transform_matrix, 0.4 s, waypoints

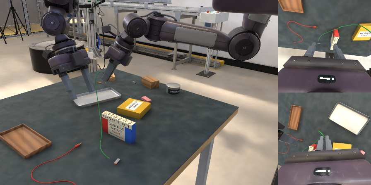R 514 34 155, 37 30 -88, 35 -92 -17, 6. L 469 176 157, -42 -3 -91, 7 -100 0, 60. Base. Camera -58 555 439, 57 -71 -41, -77 -63 2
right matrix: 0.859 0.352 0.371 0.514 0.246 -0.920 0.304 0.034 0.448 -0.170 -0.878 0.155; gripper: 0.006
left matrix: 0.905 0.068 -0.421 0.469 0.061 -0.998 -0.031 0.176 -0.422 0.002 -0.907 0.157; gripper: 0.060
base: 0.000 0.000 0.000

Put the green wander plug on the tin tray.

right matrix: 0.930 0.134 0.342 0.630 0.039 -0.962 0.269 -0.024 0.365 -0.237 -0.900 0.111; gripper: 0.000
left matrix: 0.904 0.067 -0.422 0.469 0.061 -0.998 -0.028 0.175 -0.423 0.000 -0.906 0.157
